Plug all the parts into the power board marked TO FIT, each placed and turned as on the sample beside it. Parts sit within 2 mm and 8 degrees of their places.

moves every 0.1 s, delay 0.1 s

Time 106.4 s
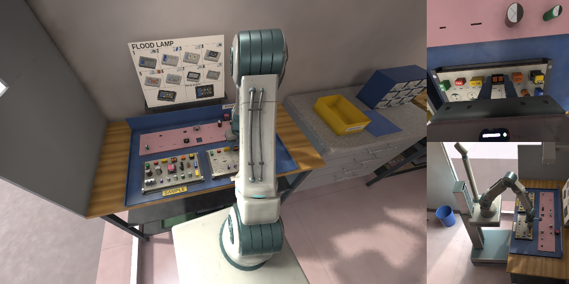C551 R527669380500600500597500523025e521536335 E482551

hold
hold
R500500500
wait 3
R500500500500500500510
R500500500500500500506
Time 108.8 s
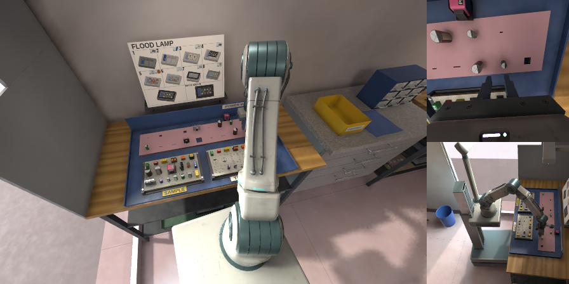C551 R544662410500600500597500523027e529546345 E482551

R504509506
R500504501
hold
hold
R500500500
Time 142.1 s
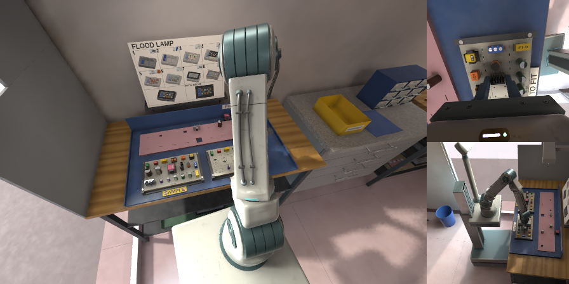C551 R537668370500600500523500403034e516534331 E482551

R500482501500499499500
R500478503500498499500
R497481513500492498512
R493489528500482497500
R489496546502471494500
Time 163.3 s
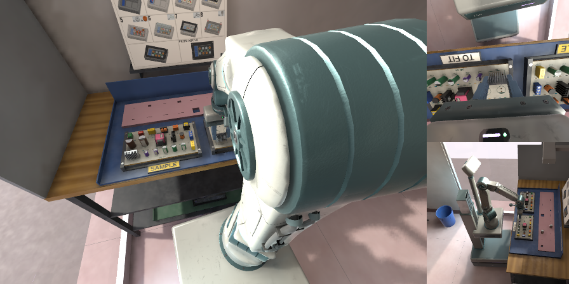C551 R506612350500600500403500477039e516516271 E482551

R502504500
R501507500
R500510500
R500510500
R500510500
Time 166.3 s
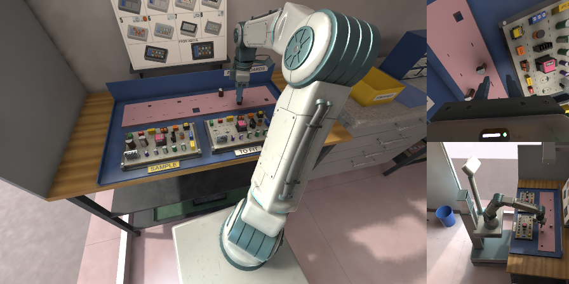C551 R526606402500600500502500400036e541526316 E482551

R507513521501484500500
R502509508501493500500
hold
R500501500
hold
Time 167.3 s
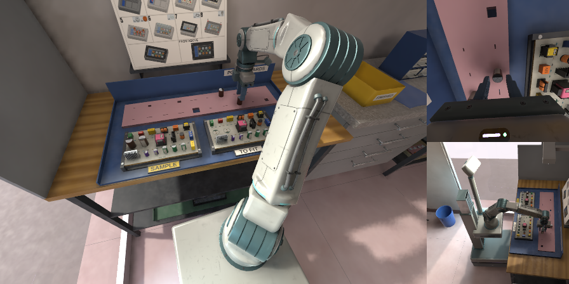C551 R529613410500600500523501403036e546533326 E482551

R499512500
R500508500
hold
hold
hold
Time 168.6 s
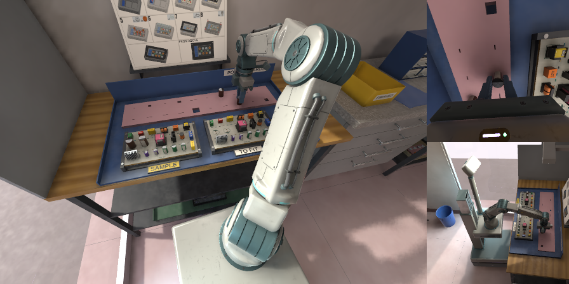C551 R529617410500600500523500403024e547534328 E482551

R497474495500496500500e499494491
R494468489500489500500e498491485
R486467475500477500500e495485474
R479471462500465500500e492479464
R473481452500456500500e489477458
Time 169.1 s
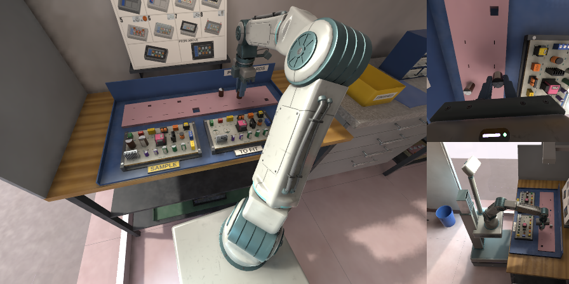C551 R526605405500600500539500408024e545529321 E482551

R471491449500452500500
R469498447500450501500
R469499447500450501500
R471499448500451500500
R473500451500454500500
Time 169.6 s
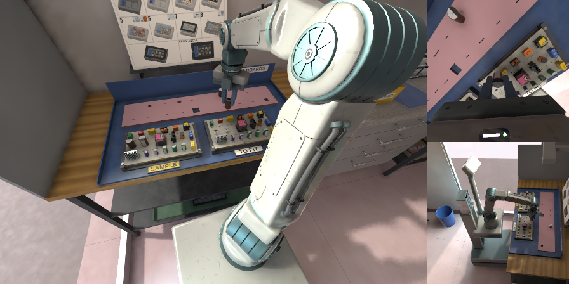C551 R512600379500600501594501467024e535519297 E482551

R478506461500463500500
R484513474500474500500
R492520487499486500500
R497523495
R499521499
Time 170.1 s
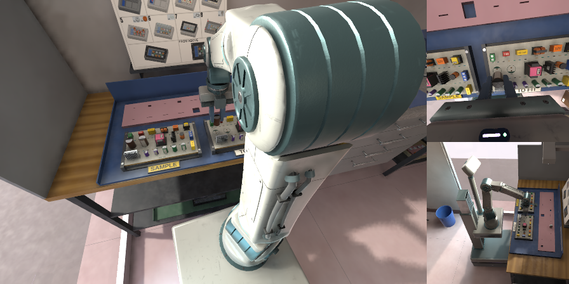C551 R502605362500600500597499522024e518516281 E482551

R499515499
R499507500
hold
hold
R500500500
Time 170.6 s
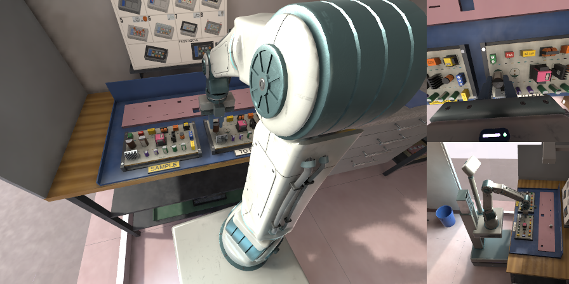C551 R502612362500600500597500523024e522516285 E482551

hold
hold
hold
R501500500
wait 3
R500502500
R500503500
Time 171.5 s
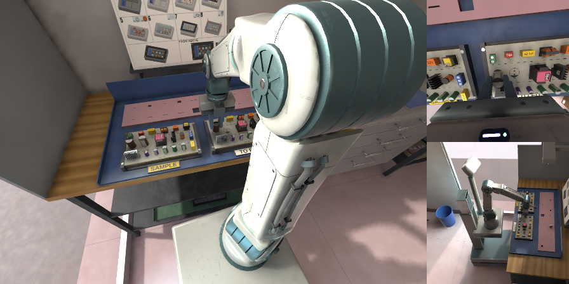C551 R502612362500600500597500523024e522516285 E482551

R500503500
R500503500
R500505500
R500506500
R500507500
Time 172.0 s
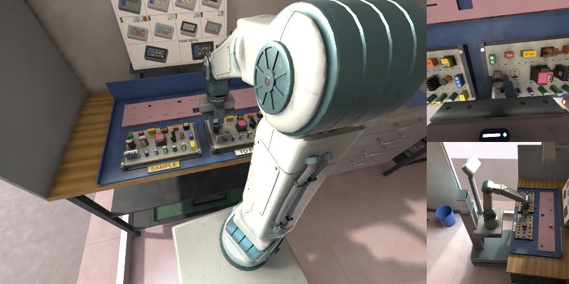C551 R502614362500600500597500523024e524516286 E482551

R500510500
R500510500
hold
R501504500
R501500500
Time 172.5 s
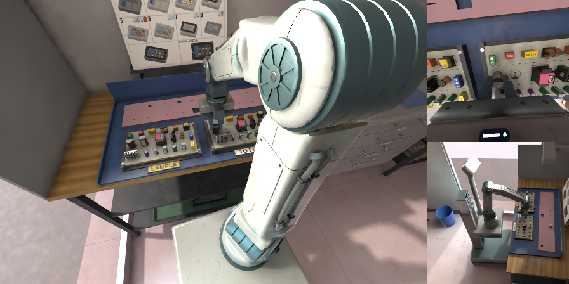C551 R502615362501600500597499523024e525516287 E482551

hold
hold
R500500500500500501510
R500500500500500500506
R500499499500500500500
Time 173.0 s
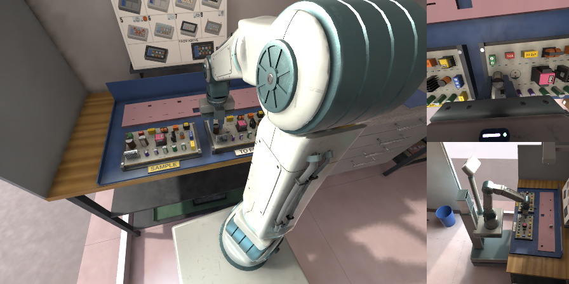C551 R502614362500600500597500523034e524516286 E482551

hold
R500499500
R501493501
R500486501
R500479501500499500500
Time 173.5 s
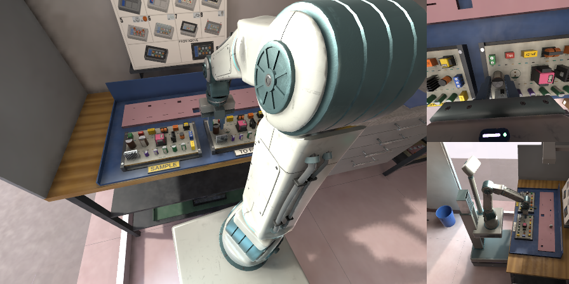C551 R502613361500600500597500523030e523516285 E482551

R501478505500496500506
R503484519500486500500
R504492535500475500500e546506542
R507499552500464500500e558515563
R508500562500457500500e554524572
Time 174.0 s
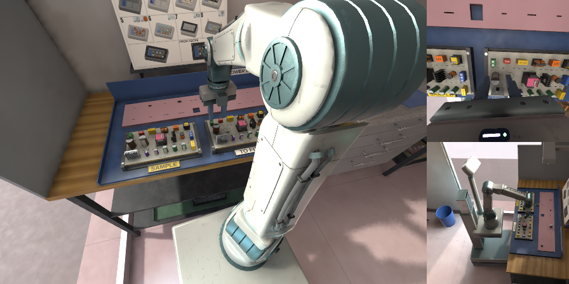C551 R503605369500600500591500541036e528517290 E482551

R507502567500452500500e544533575
R508503570500451500500
R508502571501450501500
R507502570501450501500
R507507562501455500500
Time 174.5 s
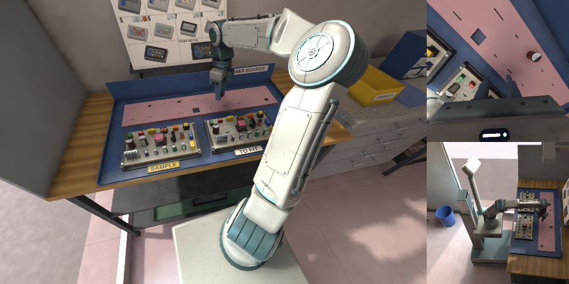C551 R506605403500600499532501595036e549534327 E482551

R506513552501463500500
R503514533501476500500
R501512516501488500500
R500506504
R500502501501499500500
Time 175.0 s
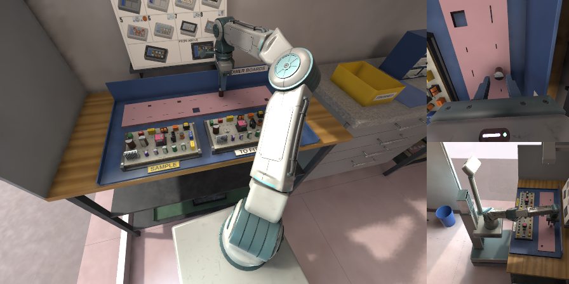C551 R508610425500600499478501597036e548552347 E482551

hold
R500499500
R500500500
R500503501
R499507501
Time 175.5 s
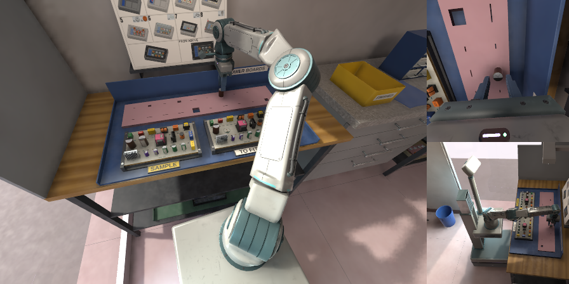C551 R509611425500600500477500597036e548552347 E482551

R499511501
R500513500e504505503
R500512500e505505502
R500508500
R499504500
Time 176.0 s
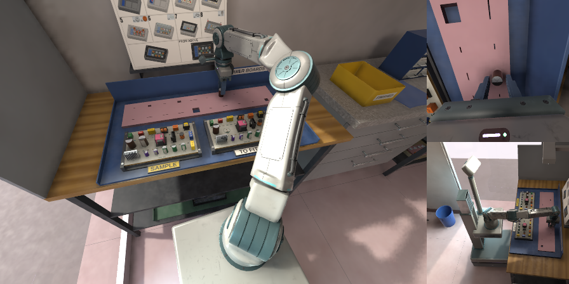C551 R508616426500600500477500597036e550554348 E482551

hold
hold
R500499499500500500465
hold
hold
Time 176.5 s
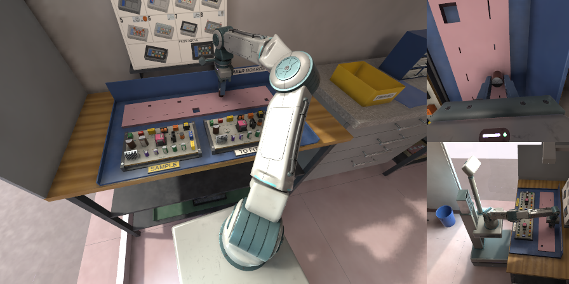C551 R508617425500600500477500597024e550554348 E482551

hold
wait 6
R499493500
R500484499
R500474495500504500500
R501469487500510500500
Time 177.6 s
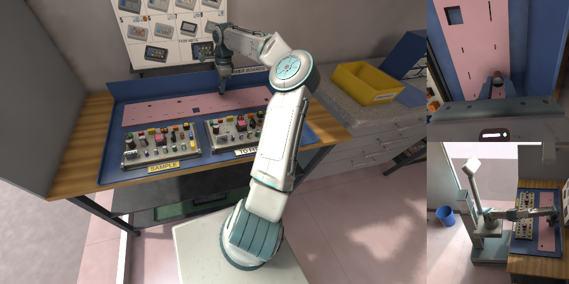C551 R508613425500600500477500597024e549553348 E482551

R502467470500522500500
R503470453500533500500
R504480441500542500500e504455443
R504490435499547500500e496456436
R504497433498549500500e485457431
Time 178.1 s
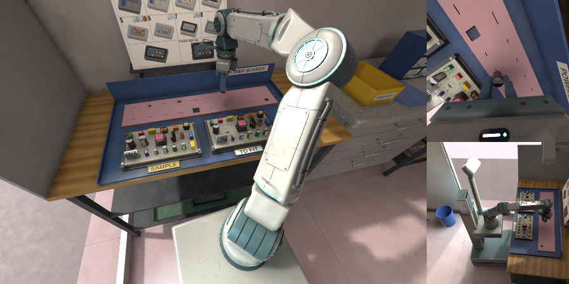C551 R510600405500600501528499596024e550536330 E482551

R504498433499549500500e471460427
R504499437499546500500
R504499440499543500500
R503499450499536500500
R503500461499529500500
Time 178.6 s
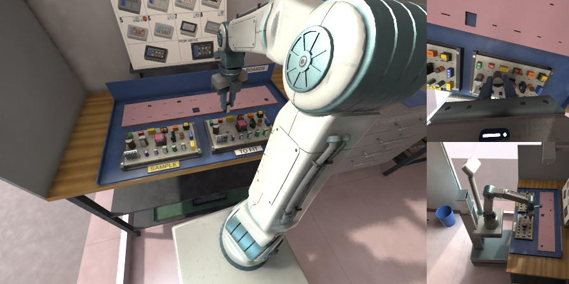C551 R512599373500600501589500545024e533518293 E482551

R502506476499519500500
R501513488500509500500
R501519497
R500523499
R499522500
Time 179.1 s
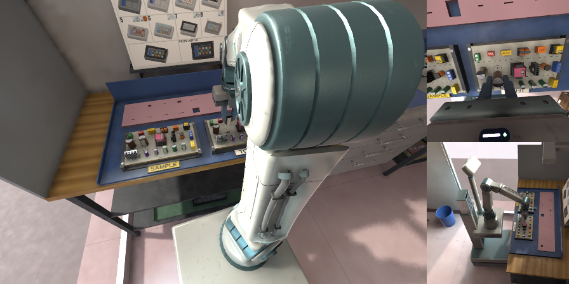C551 R513605364500600500597500524024e518516281 E482551

R499517500500500500500
R499509500
R500504500
hold
R500500500
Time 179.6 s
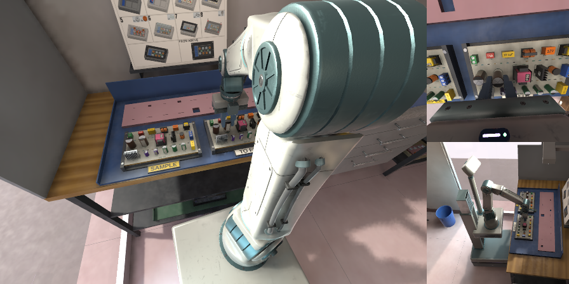C551 R513611364500600500597500524024e522516284 E482551

hold
R500500500
R501502500
R501503500
R500503500
R500504500
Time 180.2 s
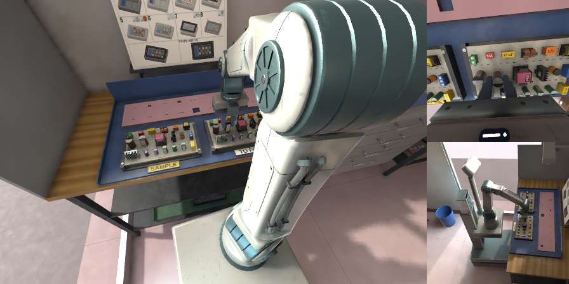C551 R513612364500600500597500524024e523516285 E482551

R500506500
R500507500
R500509500
R500509500
hold
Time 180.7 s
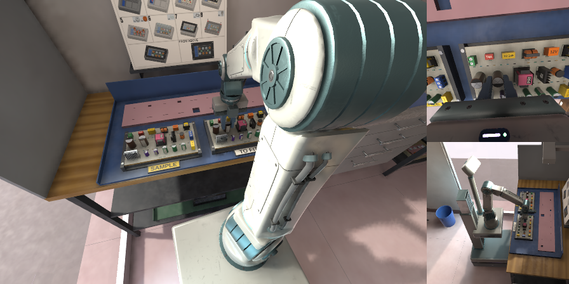C551 R513614364500600501597500524024e525516286 E482551

R500504500
R500500500
R500499500
hold
R500498500
hold
R500500500
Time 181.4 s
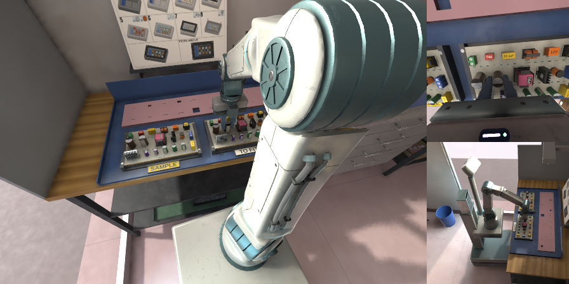C551 R513614364500600500597500524024e525516286 E482551

hold
hold
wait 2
R500500500500500500510
R500500500500500500506
hold
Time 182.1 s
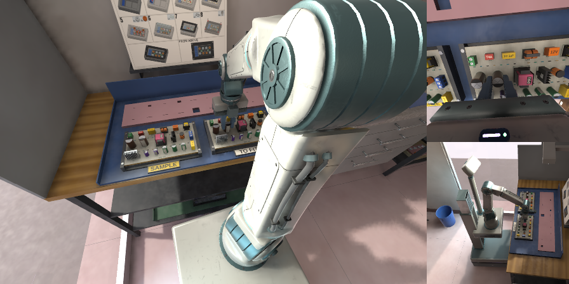C551 R513614364500600500597500524024e525516286 E482551

hold
R500496500
R500489500
R501478500
R502468501
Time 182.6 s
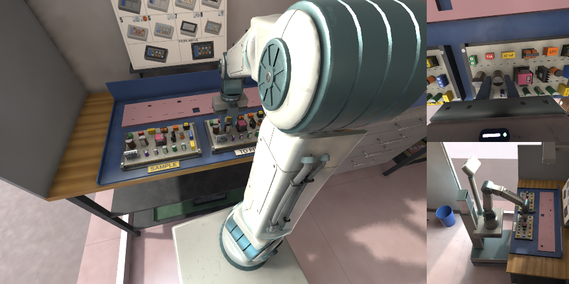C551 R513612364500600500597500524030e523516285 E482551

R506461507500500500530
R513456517
R520457527
R525460533
R522469530
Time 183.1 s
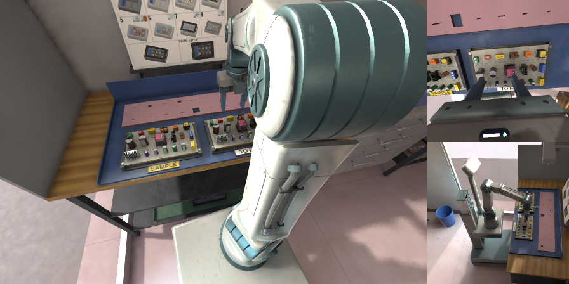C551 R517593370500600500597500524060e523516284 E482551

R515480520
R507490510
hold
hold
R500500500
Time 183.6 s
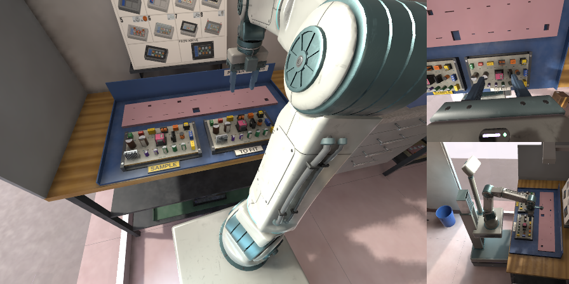C551 R524583379500600500597500524060e533517292 E482551

hold
hold
hold
hold
hold
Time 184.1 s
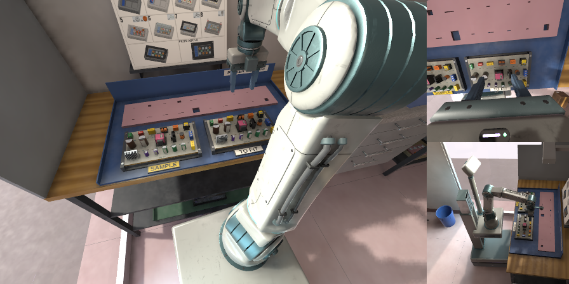C551 R524583379500600500597500524060e533517292 E482551

hold
hold
